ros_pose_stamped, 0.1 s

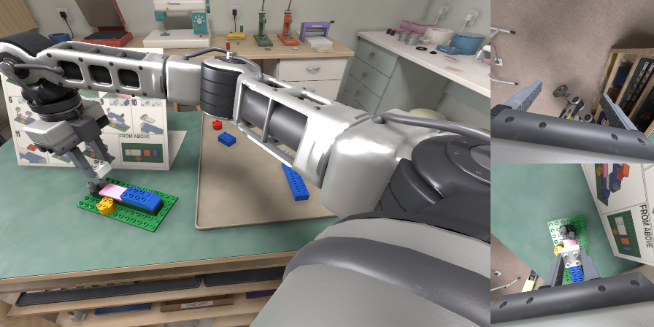R 550 -92 101, -2 0 -100, 44 -90 -1, 30. L 301 471 123, 0 0 -100, 72 -69 0, 110. Base. Head -47 42. Camera 97 -61 406, 51 -54 -67, -73 -68 0
right_pose: {position: {x: 0.5502, y: -0.0919, z: 0.1014}, orientation: {x: -0.974, y: -0.225, z: 0.007, w: 0.002}}
right_gripper: {position: 0.0304}
left_pose: {position: {x: 0.3007, y: 0.4710, z: 0.1229}, orientation: {x: -0.920, y: -0.392, z: -0.001, w: 0.000}}
left_gripper: {position: 0.1100}
base: {forward: 0.0000, left: 0.0000, turn_left: 0.000}
head: {pan: -0.820, tilt: 0.734}

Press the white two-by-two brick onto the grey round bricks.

right_pose: {position: {x: 0.5740, y: -0.0765, z: 0.0864}, orientation: {x: -0.976, y: -0.216, z: 0.001, w: 0.002}}
right_gripper: {position: 0.0204}
left_pose: {position: {x: 0.3008, y: 0.4708, z: 0.1229}, orientation: {x: -0.920, y: -0.392, z: -0.001, w: 0.000}}
